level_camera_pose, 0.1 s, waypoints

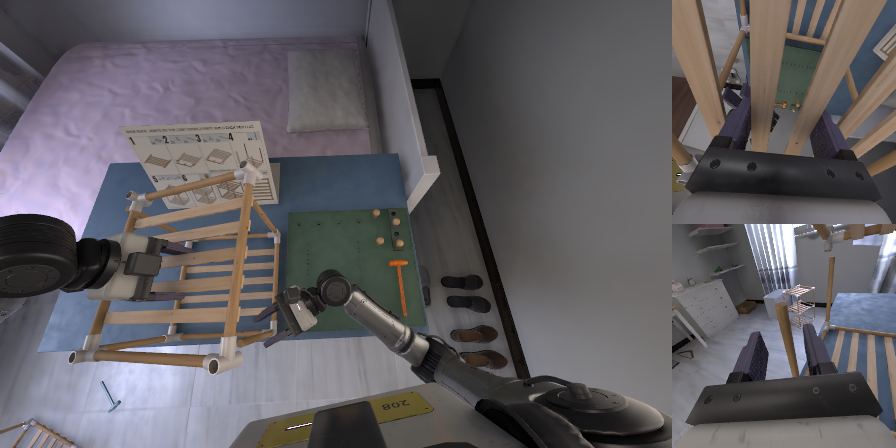R -153 544 -37, -85 0 -52, -52 0 85, 45. L -294 418 65, 37 93 2, -3 -1 100, 70. Base. Camera 785, 0 93 36, 100 0 0
R462636241415500448448500585045 L427605266537593502497499600070 B500500500

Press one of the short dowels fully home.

R461636240415500448448500585045 L420603266533594503496498600060
